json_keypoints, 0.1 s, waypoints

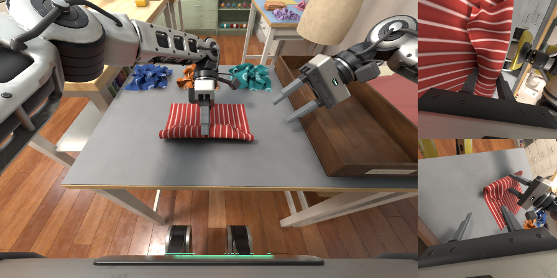R 410 -195 86, -14 70 -70, 25 71 66, 60. L 382 9 32, -77 0 -64, -64 4 76, 39. Base. Head 0 53. Camera 114 0 347, 61 0 -80, 0 -100 0
{"right": {"points": [426.8, -278.7, 170.5, 399.5, -223.1, 60.2, 419.7, -166.5, 112.7]}, "left": {"points": [474.2, 8.8, 109.1, 363.3, 10.3, 54.6, 401.4, 7.8, 9.3]}, "base": [0.0, 0.0, 0.000], "head": [0.001, 0.920]}

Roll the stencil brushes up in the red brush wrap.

{"right": {"points": [427.6, -277.7, 170.2, 399.4, -222.3, 60.1, 420.0, -165.5, 112.3]}, "left": {"points": [472.4, 9.3, 108.9, 363.0, 10.2, 52.1, 400.0, 8.1, 9.1]}, "head": [-0.006, 0.914]}
